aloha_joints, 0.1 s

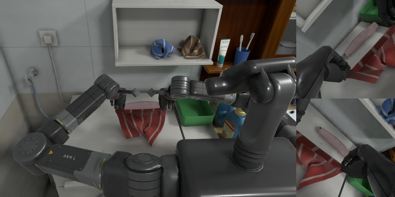R joints 88 3 -79 94 45 -92 76, 486 114 175, 9 1 -100, 98 16 9, 0, tips 16 46 124, 21 62 125, 5 47 125, -13 47 122, -28 49 109. L joints 67 69 -52 115 67 -70 30, 488 302 176, 9 -2 -100, -97 23 -9, 0, tips 12 -39 125, 19 -54 127, 3 -52 126, -12 -47 122, -28 -49 109. Torso joints 293. Base. Camera -301 249 786, 81 -7 -58, -6 -100 3
[1.169, 1.208, -0.908, 2.011, 1.170, -1.214, 0.528, 0.00, 0.012, -0.039, 0.125, 0.019, -0.054, 0.127, 0.003, -0.052, 0.126, -0.012, -0.047, 0.122, -0.028, -0.049, 0.109, 1.544, 0.048, -1.380, 1.638, 0.787, -1.611, 1.328, 0.00, 0.016, 0.046, 0.124, 0.021, 0.062, 0.125, 0.005, 0.047, 0.125, -0.013, 0.047, 0.122, -0.028, 0.049, 0.109, 0.293, 0.000, 0.000, 0.000]

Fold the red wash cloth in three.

[1.235, 1.146, -0.897, 1.962, 1.157, -1.284, 0.549, 0.00, 0.018, -0.065, 0.115, 0.019, -0.038, 0.120, 0.004, -0.046, 0.122, -0.012, -0.048, 0.122, -0.028, -0.049, 0.109, 1.586, 0.049, -1.349, 1.589, 0.811, -1.606, 1.282, 0.00, 0.018, 0.067, 0.115, 0.020, 0.050, 0.122, 0.005, 0.041, 0.122, -0.013, 0.047, 0.122, -0.028, 0.049, 0.109, 0.294, 0.000, 0.000, 0.000]
